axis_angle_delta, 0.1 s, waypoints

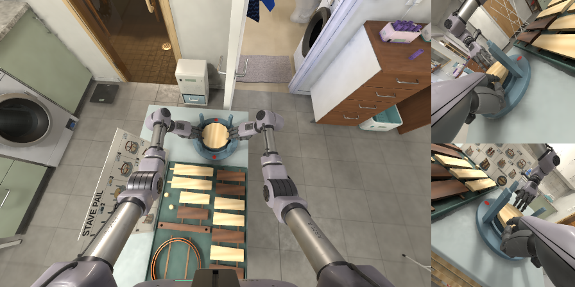R 561 -152 53, 6 2 -100, 6 100 2, 25, tips 32 83 87, 29 130 110, 5 116 124, -18 129 111, -27 36 54. L 577 154 44, 15 -11 -98, 6 99 -11, 25, tips 32 -83 87, 29 -132 109, 5 -114 124, -18 -123 115, -27 -36 55. Base. Head 0 69. Camera 216 0 856, 36 0 -93, 0 -100 0

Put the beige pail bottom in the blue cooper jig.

right position: 0.1 0.4 -0.4; rotation: 0.90 -0.20 0.37 0.5; gripper: 3.4; thumb: 0.0 0.0 0.1; index: 0.0 0.1 0.0; middle: 0.0 1.3 -0.6; ring: 0.0 0.0 0.0; little: -0.1 0.0 0.0
left position: -0.1 -0.5 -0.4; rotation: -0.77 -0.10 -0.62 0.3; gripper: 3.2; thumb: 0.0 0.0 0.0; index: 0.0 0.0 -0.1; middle: 0.0 -1.3 -0.5; ring: 0.0 0.0 0.0; little: 0.0 0.1 0.1
base: 0.1 0.0 0.0
head: 0.5 0.0
